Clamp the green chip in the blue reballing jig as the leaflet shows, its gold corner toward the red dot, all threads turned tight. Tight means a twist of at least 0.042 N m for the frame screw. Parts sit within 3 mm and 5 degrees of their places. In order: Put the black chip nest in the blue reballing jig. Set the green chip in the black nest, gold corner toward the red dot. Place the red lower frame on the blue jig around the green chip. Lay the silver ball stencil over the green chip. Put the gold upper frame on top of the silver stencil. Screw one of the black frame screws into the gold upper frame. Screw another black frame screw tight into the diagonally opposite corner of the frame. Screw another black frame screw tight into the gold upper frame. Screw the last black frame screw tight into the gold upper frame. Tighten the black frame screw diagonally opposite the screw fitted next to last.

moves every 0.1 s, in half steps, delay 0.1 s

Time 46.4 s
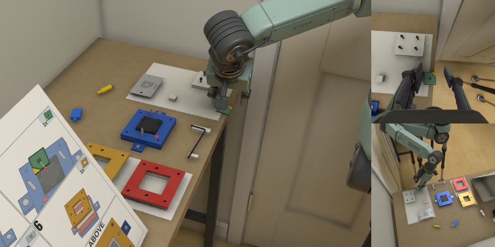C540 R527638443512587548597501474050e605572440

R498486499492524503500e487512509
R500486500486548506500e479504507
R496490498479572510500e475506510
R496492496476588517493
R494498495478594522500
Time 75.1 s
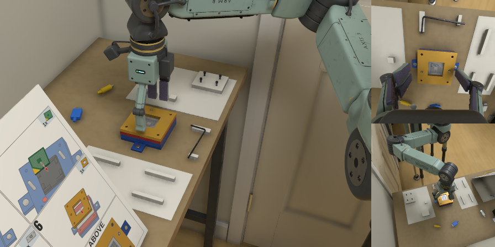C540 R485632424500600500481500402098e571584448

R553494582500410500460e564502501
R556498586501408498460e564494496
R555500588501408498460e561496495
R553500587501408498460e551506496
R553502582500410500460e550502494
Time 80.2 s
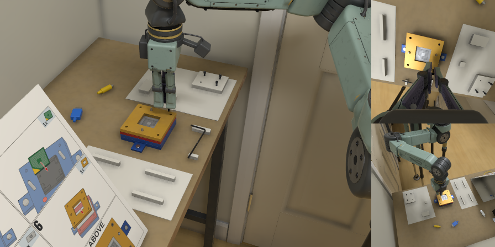C540 R492629427500600500512500599005e579584448

R504506500
R502508501
R500510500
R500512500
R500512500
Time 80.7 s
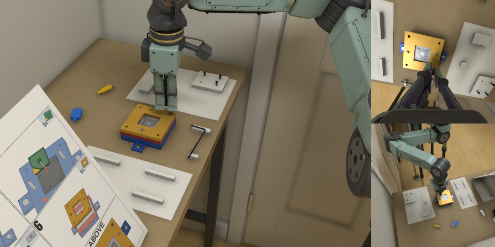C540 R493631427500600500512500599005e579585448

R500512500
R500512500
R500510500
R500508500
R500506500
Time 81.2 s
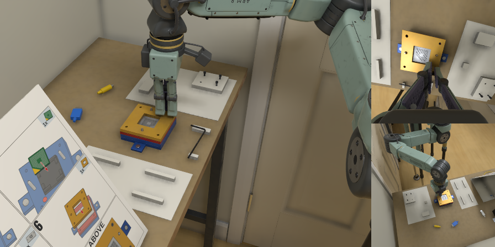C540 R493634427500600500512500599005e580587449

R500506500
R500500500
hold
hold
hold
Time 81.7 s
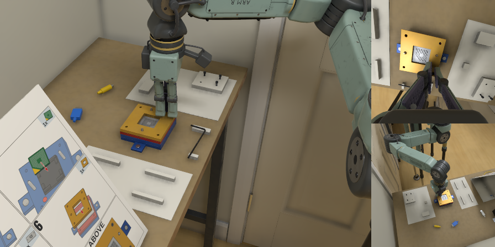C540 R493635427500600500512500599005e580587449

hold
hold
R499500502500546500500
R502500505500594500500
R503500508500620500500
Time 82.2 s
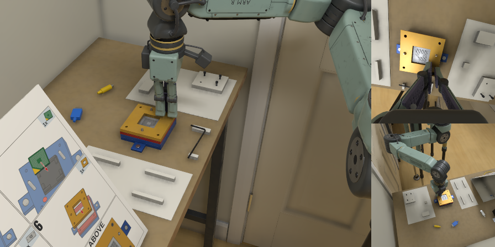C540 R493635427500600500532500595005e580585448

R504500506500620500500
R504500504500622500500
R505500503500620500500e513458487
R508500502500622500500e512472490
R506500501502622501500e509490496
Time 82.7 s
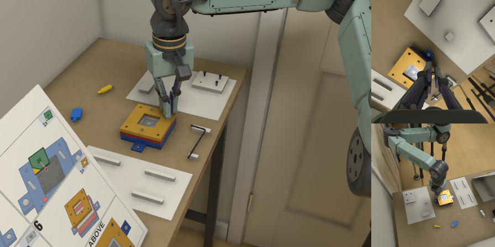C540 R494635428500600500596500529005e583578446

R507500499500622500500
R506500496500622500500e504502500
R506500496500620500500
R504500496500620500500e501506503
R504500493500622500500e500498500
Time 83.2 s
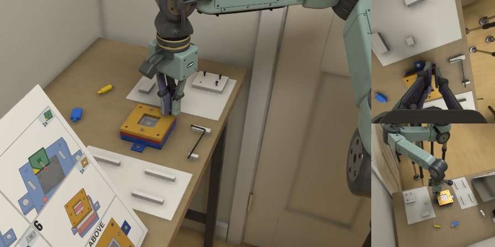C540 R496635428500600500571500430005e585576445

R502500492500620500500e499504502
R501500494500620500500e498498499
R499500493498622499500e495506502
R497500492498622499500e495502502
R496500494500622500500e494496499
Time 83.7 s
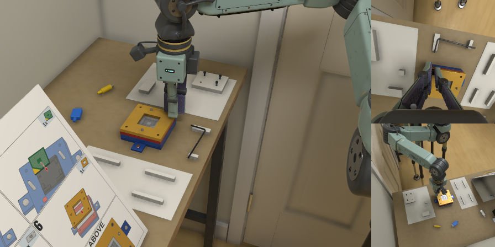C540 R496635426500600500473500404005e585576445

R494500495500622500500e493502501
R494500495500620500500e495494497
R493500496500620500500e493502501
R492500498500620500500e493500501
R491500500499620502500e493512505
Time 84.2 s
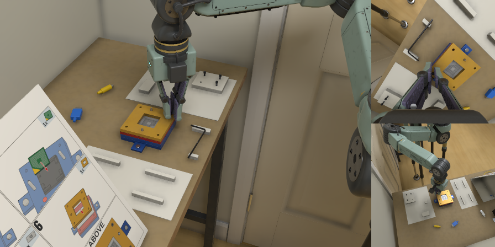C540 R495635425501600500401501488005e582576445

R493500501499622502500e496500500
R492500503500620500500
R494500504500612500500
R496500503500574500500
hold
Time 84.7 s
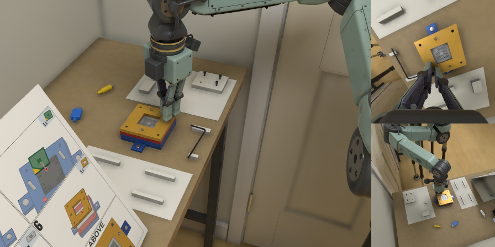C540 R493635425500600500432501573005e582572444

hold
hold
R498500499500502500510
R498500499500502500507
hold
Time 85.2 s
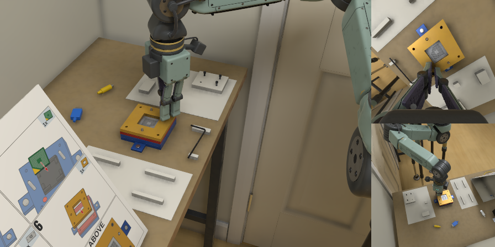C540 R493635426500600500443501582006e582570443

hold
R500500500
hold
R502500501500474500500
R506498501500428500500e505530512
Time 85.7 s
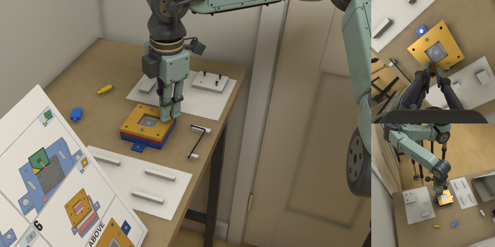C540 R493635425500600500442500581013e581570443

R507498499500392500500
R506500501500380500500
R504500500500376500500
R505500503500376500500
R504500502500376500500
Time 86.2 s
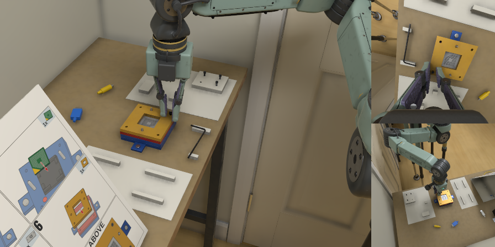C540 R494634426500600500400500499013e582579447

R503500504500378500500
R501502503500378500500e493542510
R500502504500376500500e496518504
R499500502500376500500e500500500
R499498502500376500500
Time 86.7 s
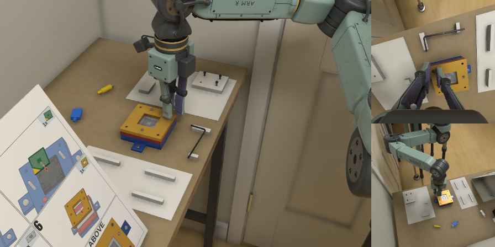C540 R495634427500600500454500411013e581588449

R497500501500376500500e500498500
R496502500500378500500e500496500
R498500499500376500500
R499500497500374500500e500500500
R498500499500378500500e498496499
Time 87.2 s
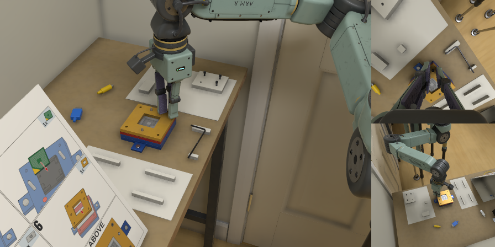C540 R494634426500600500558500419013e581588449

R501500498500380500500
R502500496500376500500e503496499
R504500497500378500500
R504498497500376500500e500500500
R503502499500378500500e503498499
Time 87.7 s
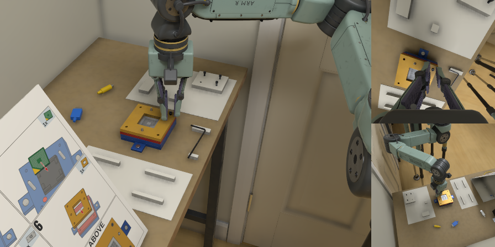C540 R495634426500600500599500512013e581588449

R504502500500374500500e503498499
R506502501500376500500e504502500
R505502503500376500500e507496499
R504502506500378500500
R504500506500402500487
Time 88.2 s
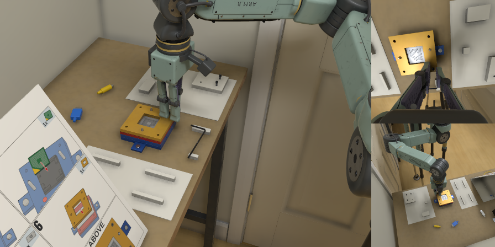C540 R496635426500600500524500597013e582588449

R501500503500450500500
hold
hold
hold
hold
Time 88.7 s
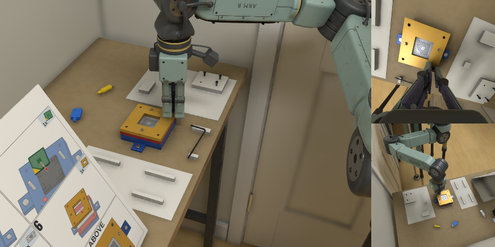C540 R496635427500600500502500600005e582590449

hold
hold
R500498500500526500500
R499500497500572500500
R498500495500610500500e504462491
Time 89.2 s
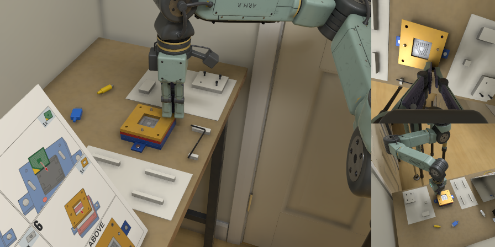C540 R496635426500600500524500597005e582589449

R496500494500622500500
R496500496500626500500
R495500497500626500500
R494500499500626500500
R494500499500626500500
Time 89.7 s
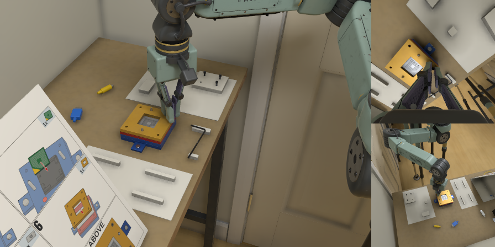C540 R495635425500600500597500523005e583578446

R493500501500624500500e496486496
R493500501500624500500
R494500504500624500500e495504502
R496500504502626501500e496500500
R495500506500626500500e496506503
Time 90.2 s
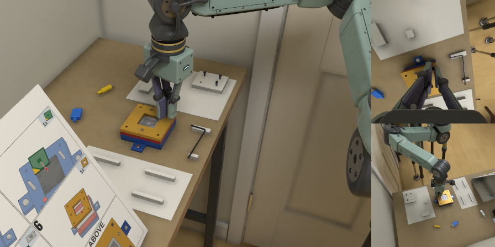C540 R493635426500600500565500424005e582576446

R496500507500624500500e497500501
R498500508500624500500e499494497
R499500506502626501500e500502500
R501500507503624499500
R504500506500626500500e502504501
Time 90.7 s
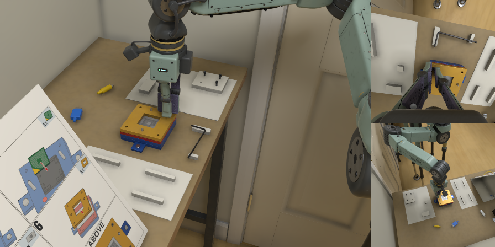C540 R493635427500600500463500407005e582576445

R504500506500628500500e504500500
R504500504500624500500e504506502
R505500503500624500500e505496498
R505500503500624500500e505498498
R506500501500626500500e504500500
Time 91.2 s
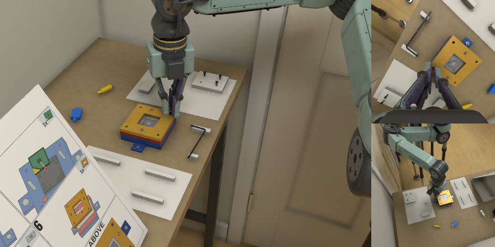C540 R494635428500600500402500481005e583576446

R507500499500626500500
R505500498500626500500e505496498
R506500496498626499500e504496497
R504498497498600499500
R501498498500552500500
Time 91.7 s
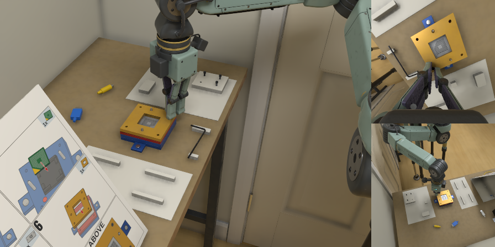C540 R496635428500600500437500578005e585575445

hold
R500498500500502500500
hold
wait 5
R499496502500500500510
R499496502500500500507
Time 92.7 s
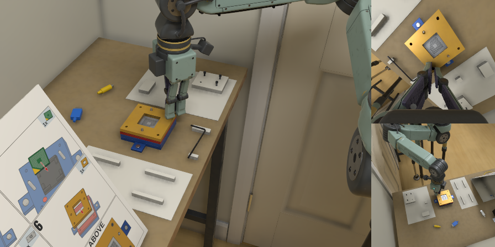C540 R496635427500600500449500586005e585573444

R500498500
hold
R500500500500474500500
R498498504500426500500
R496498504501390498500e490540515
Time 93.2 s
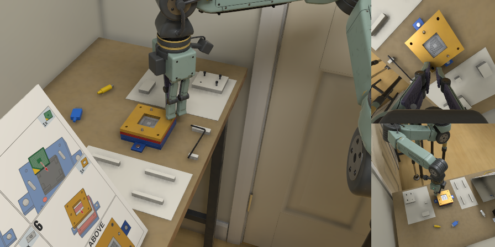C540 R496634428500600500438500579013e585575445

R494500504501378498500
R493500501500374500500
R493500501500374500500
R494500499500374500500
R492500498500372500500e484540510
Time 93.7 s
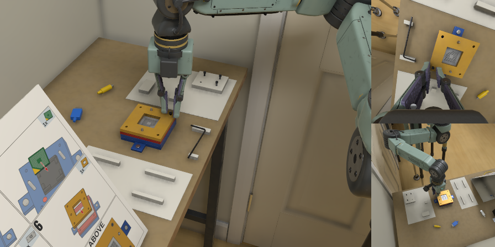C540 R494634428500600500402500482013e582585448

R494500495500374500500e488520505
R496500496500374500500e491500500
R498500495500374500500
R498500495500376500500e498498499
R499500493500376500500e498496499
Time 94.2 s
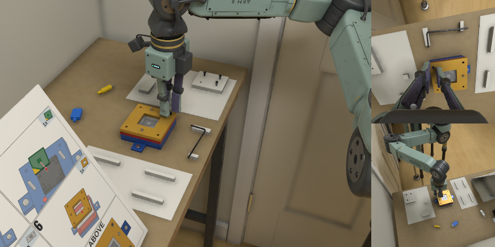C540 R493634427500600500462500407013e580588449

R501500494502372501500
R502500492500376500500e504496500
R503502495500376500500e501494498
R504500496500374500500
R506500496500374500500e504502500
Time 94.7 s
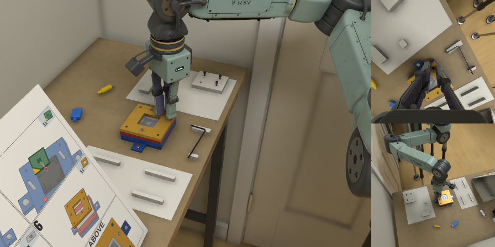C540 R493634425500600500574500432013e580588449

R507500499500374500500e507496499
R507498499500376500500e505494498
R507502499498374499500e507496499
R506502501500374500500
R505502503500372500500e506504501
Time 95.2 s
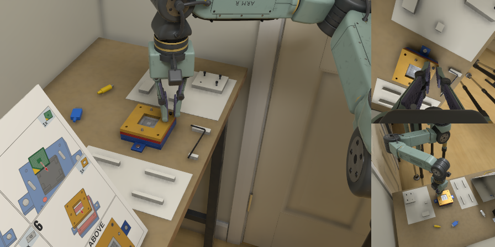C540 R495634425500600500594500535013e582588449

R504502504500372500500e507498499
R504500506501376498500
R503500508500374500500
R501502507500402500487
R501500503500450500500
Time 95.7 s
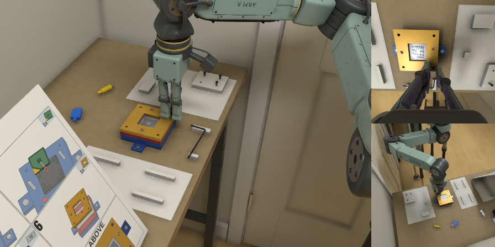C540 R496635427500600500510500599013e582592450

hold
hold
hold
R500500500500500500500
hold
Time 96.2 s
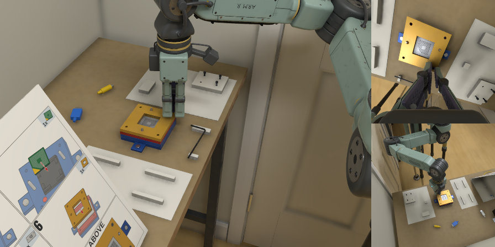C540 R496635427500600500498500600006e582592450

hold
R500500500500526500500
R499500497500574500500
R498500495500610500500
R496500494500622500500e504458491
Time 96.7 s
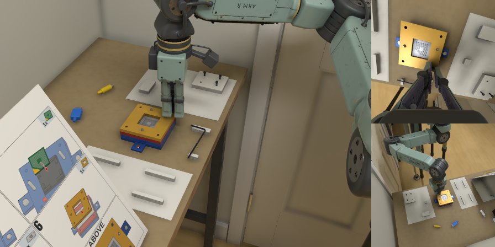C540 R496635426500600500529500596005e582589449

R496500496500626500500
R495500497500624500500
R494500499500624500500
R494500499500626500500
R493500501500624500500
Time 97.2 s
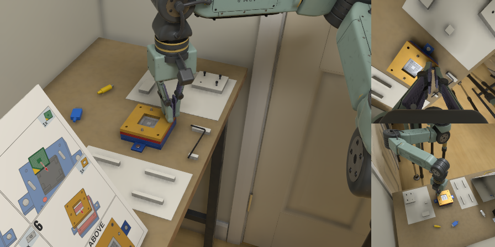C540 R495635425500600499599500517005e583579446

R492500503500626500500e496484496
R494500504502626501500e495492497
R496500504503624499500e495504502
R495500506500624500500e496496498
R496500507500626500500e498496499
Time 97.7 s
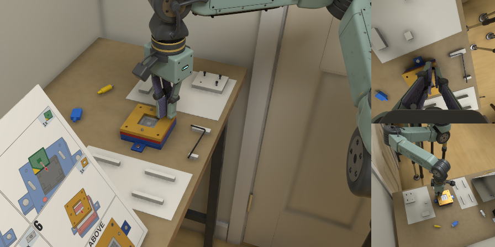C540 R493635426500600500560500420005e581576446

R498500508500626500500e500500500
R501500507502624501500e502494496
R501500507502624501500e502504501
R503500508500626500500
R504500506500624500500e504504502
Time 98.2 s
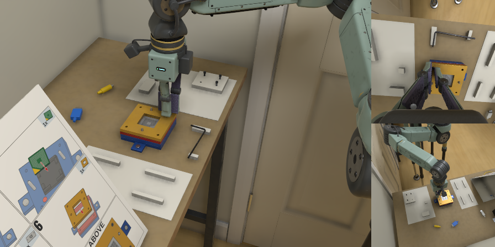C540 R493635427500600500465500406005e582576446

R504500504501624498500e504498500
R505500503501622498500e504502500
R505500503500626500500e505498498
R506500501500626500500e508494497
R507500499500626500500e504500500
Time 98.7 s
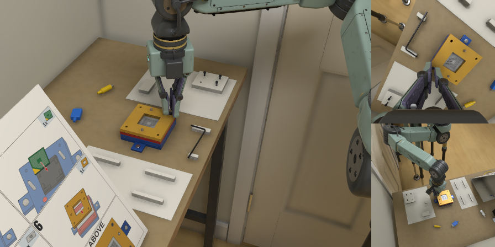C540 R494635428500600500401500488005e583576446

R505500498500624500500
R506500496500624500500e505472489
R504500497500598500500
R501500498500552500500
hold
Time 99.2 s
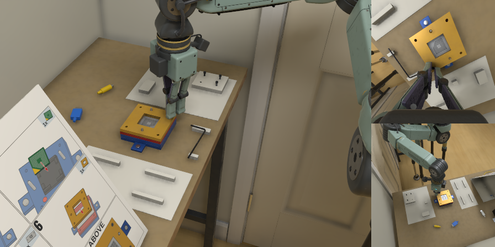C540 R496635428500600500440500580005e585572444

hold
hold
R500500500500500500510
R500500500500500500507
hold
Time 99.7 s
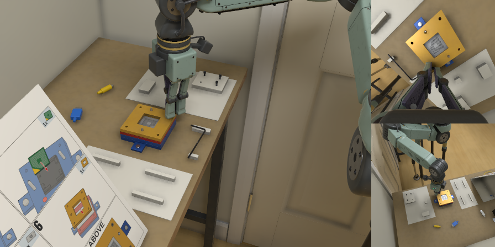C540 R496635427500600500445500584007e585571443

hold
R499498502500474500500
R496498503500428500500
R496498504500390500500
R494500504500378500500
